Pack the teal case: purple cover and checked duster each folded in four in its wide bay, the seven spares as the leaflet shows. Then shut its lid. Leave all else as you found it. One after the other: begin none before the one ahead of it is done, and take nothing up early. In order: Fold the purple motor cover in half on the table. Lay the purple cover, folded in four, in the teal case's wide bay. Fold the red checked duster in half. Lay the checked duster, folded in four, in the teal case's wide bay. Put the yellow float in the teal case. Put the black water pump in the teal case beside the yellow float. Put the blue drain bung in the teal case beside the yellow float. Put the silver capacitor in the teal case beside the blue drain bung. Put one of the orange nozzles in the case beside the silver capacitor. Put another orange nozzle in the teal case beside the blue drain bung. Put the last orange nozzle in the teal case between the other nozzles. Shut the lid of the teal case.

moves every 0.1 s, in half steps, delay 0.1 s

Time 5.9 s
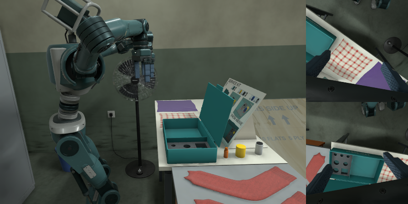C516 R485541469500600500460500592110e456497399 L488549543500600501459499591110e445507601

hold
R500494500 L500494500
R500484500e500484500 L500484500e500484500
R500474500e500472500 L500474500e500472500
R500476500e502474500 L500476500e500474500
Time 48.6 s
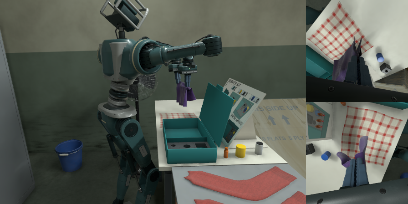C516 R551571559500600499408499460002e564508486 L539570588510598485580501560004e481503648

hold
R500500500
hold
hold
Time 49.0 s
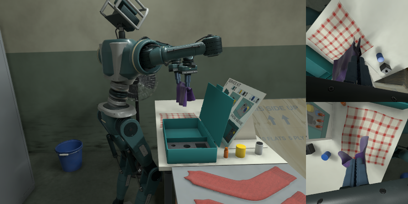C516 R551571559500600500408499460002e564508486 L539570588510598485580501560004e481503648

B499499499
L500500500 B494495490
B484489474
L499498494502500501500 B474482457
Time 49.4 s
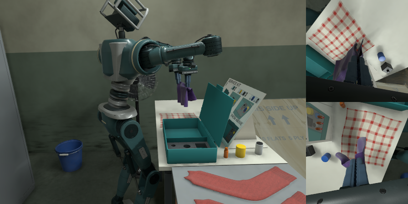C516 R551571555500600499408499461002e563508484 L539570585510598485581501559004e482503646

B465476444
B460473436
B457472432
L499500502 B458472433
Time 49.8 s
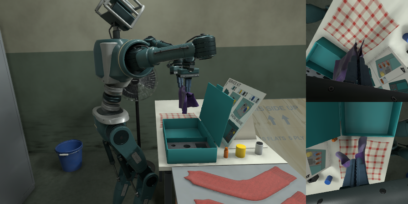C516 R544571520499600500403499478002e547508451 L538570551507599484590501544004e491503624

B462474438
B468479448
B477485463
B488492480
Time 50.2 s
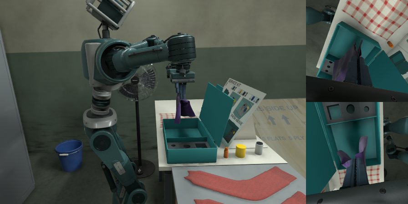C516 R531571485500600500400500495002e520508416 L530570517504599484596501528004e497503596

hold
hold
hold
hold
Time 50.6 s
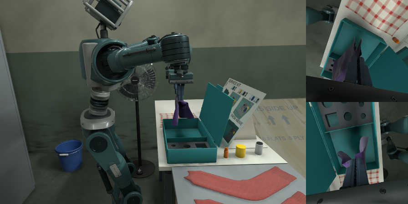C516 R530571483499600500400499497002e514508410 L529570514504598483596501526004e498503591

hold
hold
hold
hold
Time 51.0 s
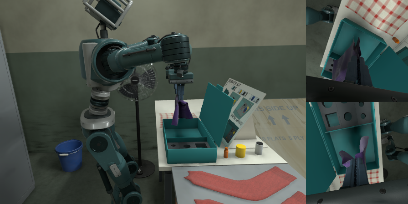C516 R530571483499600500400499497002e514508410 L529570514504598483596501526004e498503591

hold
hold
hold
hold
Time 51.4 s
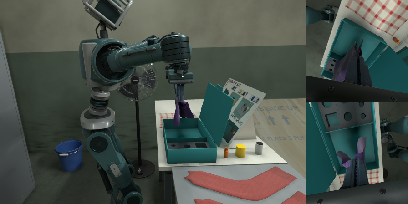C516 R529571482499600500400499497002e514508410 L529570514504598483596501526004e498503591

hold
hold
hold
hold
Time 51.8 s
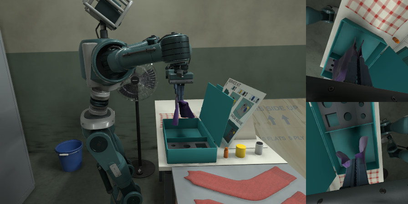C516 R529571482499600500400499497002e514508410 L529570514504598483596501526004e498503591

hold
hold
hold
hold
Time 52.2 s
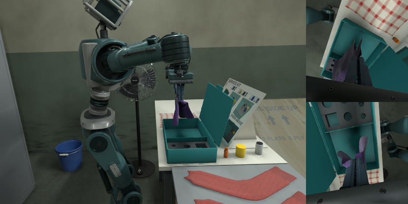C516 R529571482499600500400499497002e514508410 L529570514504598483596501526004e498503591

hold
hold
hold
hold
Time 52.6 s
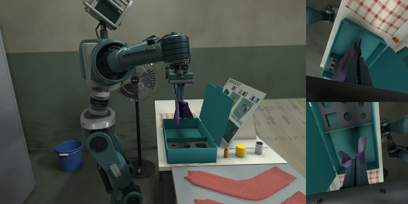C516 R529571482499600500400499497002e514508410 L529570514504598483596501526004e498503591

hold
hold
hold
hold
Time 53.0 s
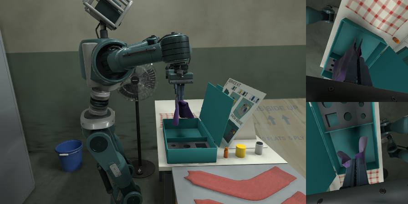C516 R529571482499600500400499497002e514508410 L529570514504598483596501526004e498503591

hold
R531518492500500484500 L530518490500502484500
R560536486502500469500 L562536480500502469500
R573542483502500463500 L575544477500502463500
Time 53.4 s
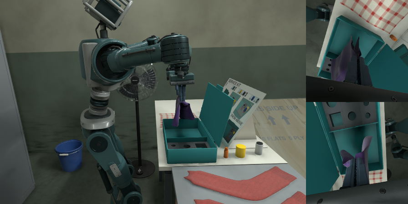C516 R534573481507600500400507497002e514509410 L533573513511598483596493526004e498503590

R574538487502502463500 L574538481501502461500
R572530493502502463500 L572532489501500461500e507508475
R569526498502500463500 L568526494499500465500e505508481
R560526500501500467500 L559526498498500468500e504510485
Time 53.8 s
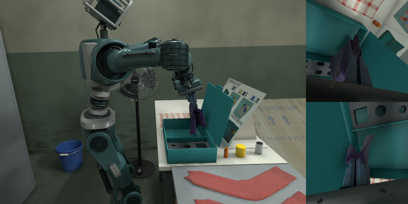C516 R549581479533595500406533498002e513513408 L549580510537592484591468525004e500506584

R549530503501500475500 L546530500499500475500
R529534502500500485500 L527536499500500485500
R508538500 L508538500
R485538500501500502500e503510503 L485538500499500502500
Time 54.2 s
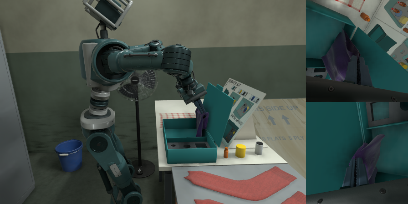C516 R557588478547588500412547497002e515517409 L557587509550585483586455525004e501510581

R466536501502500509500e501506498 L468534502500500508500
R446528500501500513500e498506499 L448528500501500513500
R434524498500500516500 L434524500500500516500
R428526499498500520500 L429526501500500521500
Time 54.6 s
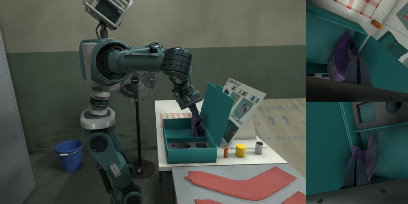C516 R549595479541591500409541497002e515519409 L549594509544588483588460525004e502513582

R428532499500500523500 L429532501500500523500e500510506
R432540498499500525500 L434540500500500523500e501514502
R436546499499500525500 L436546499500500523500e500522500
R442550500500500523500e504524507 L442550498500500523500e501528498
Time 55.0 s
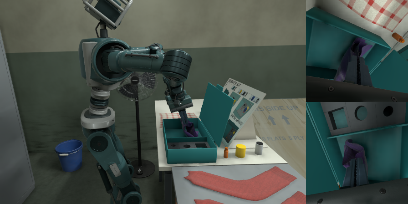C516 R534602478525597500403525498002e515520409 L534602509530594483594475525004e502515583

R448550500500500521500e506518508 L448550500500502521500
R454550500500500521500 L454550500500502521500
R457556498498500520500 L458556501500500521500
R461554499499500518500 L461554499501500519500
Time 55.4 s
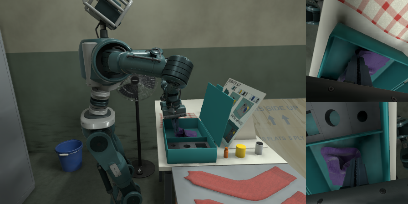C516 R523614478510599500401510498002e516525411 L523613509514598483596490525004e502522583

R462550502501500517520 L463550500500500516518
R477530502501500511500 L477530500499500510500
R492510500 L492510500
hold
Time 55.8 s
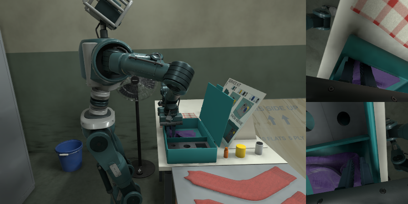C516 R517622478500600500400500498018e517530413 L517621509505598483597500525019e501530582

R500496500 L500496500
R498474499 L498474499
R496450499 L498448501
R499428498 L498426501e503448513
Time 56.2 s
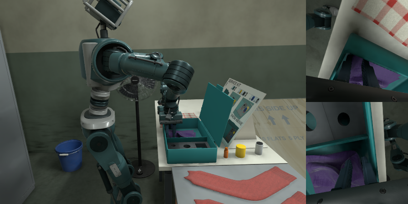C516 R517618478500600500400500498022e517529413 L517617509505598483597500525022e501529583

R502416501498498499503e492456483 L501416504502500501503
R506418514498500501500 L508420525504506501500
R513428535499502502503 L517428550506512502503
R518448555499504502500 L526448578510516503500
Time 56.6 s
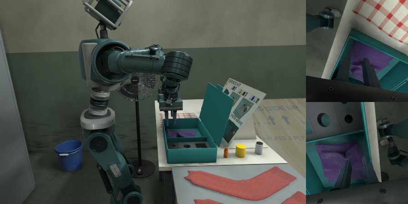C516 R518601481500600500400500498028e516521410 L518600513504599485598499522027e501517586

R525462565500506500504 L532462594512520503504
R528470572500506500500 L536470603514524502500
R527474574500506500503 L537474606514524502504
R527480574500506500500 L536480608515522500500e473480551
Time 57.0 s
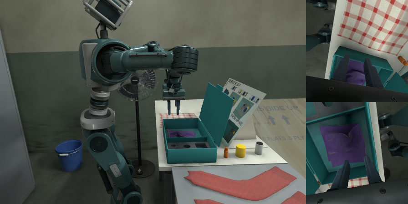C516 R523593495500600500400500502035e523518421 L524592533501600493600500507035e497511599

R529490575 L536486608513520499500e472482550
R527500574500502500500 L533500605508514500500e472498550
R527510574500502500504 L533514605504506499503e469506552
R528520572 L531524604
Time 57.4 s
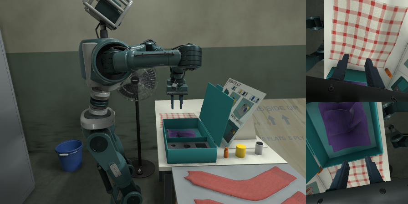C516 R529592511500600500400500505038e530517437 L531590555500600500600500495038e491509610

R526526572 L531528604
R526528572e511518572 L529530604
R525528567e507514566 L527530597
R515518542 L518518561
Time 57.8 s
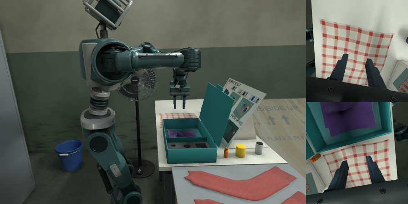C516 R535597526500600500400500505039e533520453 L538596578500600500600500495039e484513620

R506506514
hold
hold
L500500500
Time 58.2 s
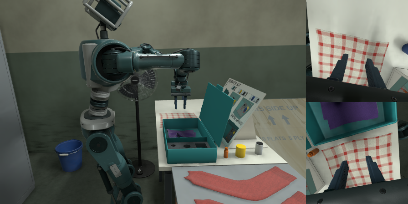C516 R537599529500600500400500505039e534522458 L539598582500600500600500495039e482515622

hold
hold
L502500501
hold
L500500500
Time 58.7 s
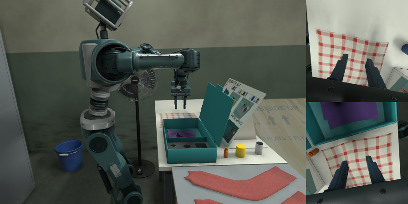C516 R537599529500600500400500505039e534522458 L539598583500600500600500495039e482515622

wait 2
R499528498500498500500 L495528505500496500500e502506499
R497558495500494500500 L488558507500494500500
R495574495502494501500 L483574508500494500500
R495570496502494501500 L485572508500494500500
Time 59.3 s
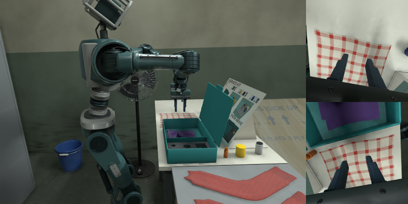C516 R536605529500600500400500503039e534524459 L538604583500600500600500497039e483517622

R495566496 L488566507
R497560497500496500500 L489562503500496500500
R501554498 L493554502e504526493
R500544500 L498544499e507520490
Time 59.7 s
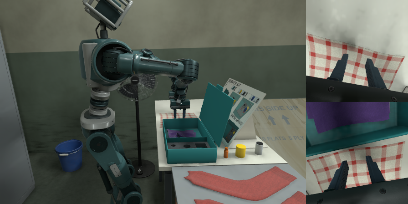C516 R535619528500600500400500499039e533533460 L535618585500600500600500500039e483525622

R499526502 L502524501e507512491
R500508500 L500510500
hold
hold
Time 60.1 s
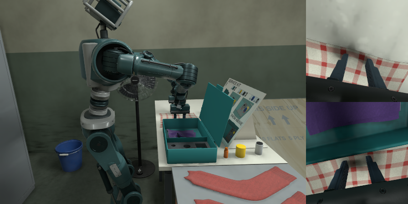C516 R535625528500600500400500499039e532536461 L535624585500600500600500501039e484528620

R500500500 L500500500
R500506500 L500504500
R500512500 L500510500
R500514500 L500514500
R500516500 L500518500
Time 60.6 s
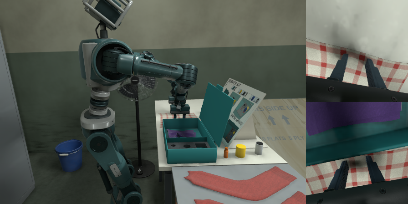C516 R535626528500600500400500499039e532537461 L535625585500600500600500501039e484528620

hold
R500516500500500500494 L500518500498500499494
L500516500
L500516500498500499494
